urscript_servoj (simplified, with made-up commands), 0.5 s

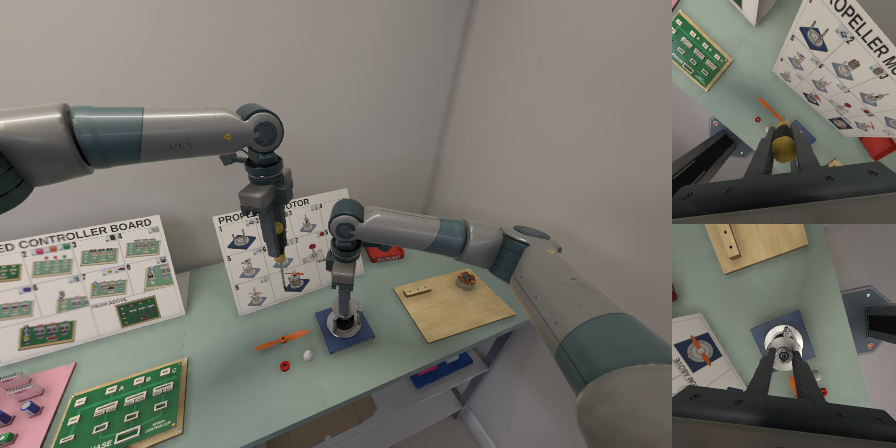R joints 73 32 -77 106 77 -97 2, 577 -132 107, 0 0 -100, -94 35 0, 31. L joints 108 16 -100 89 -73 85 133, 620 17 287, 0 0 -100, 89 -46 0, 29. Torso joints 775. Base. Camera 144 -19 667, 80 -17 -57, -20 -98 0
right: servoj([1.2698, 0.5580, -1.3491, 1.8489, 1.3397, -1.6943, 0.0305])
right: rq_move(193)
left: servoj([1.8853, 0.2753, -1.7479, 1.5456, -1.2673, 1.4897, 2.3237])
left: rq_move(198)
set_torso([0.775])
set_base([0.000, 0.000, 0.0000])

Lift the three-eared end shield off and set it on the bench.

right: servoj([1.3345, 0.6500, -1.3058, 1.9475, 1.4368, -1.7488, 0.0429])
right: rq_move(255)
left: servoj([1.8876, 0.2744, -1.7486, 1.5458, -1.2654, 1.4896, 2.3244])
left: rq_move(218)
set_base([0.000, 0.000, 0.0001])
